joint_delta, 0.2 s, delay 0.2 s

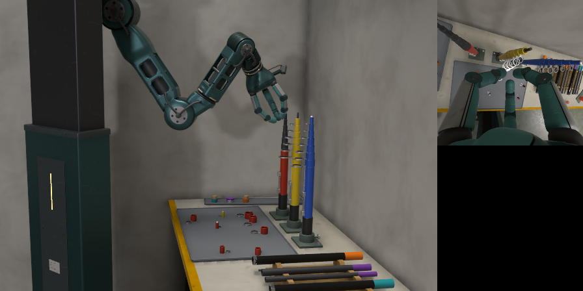R joints 58 26 121 39 -113 108, 372 -367 349, 18 -44 -88, -87 -49 7, 15, tips 0 -17 152, 13 7 152, -13 8 152. Torso joints 734. Base. Camera -1062 -1232 548, 79 59 -17, 61 -80 1

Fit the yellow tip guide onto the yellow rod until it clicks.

R465331566421500051503t500499500i502501500m499501500 B500500500
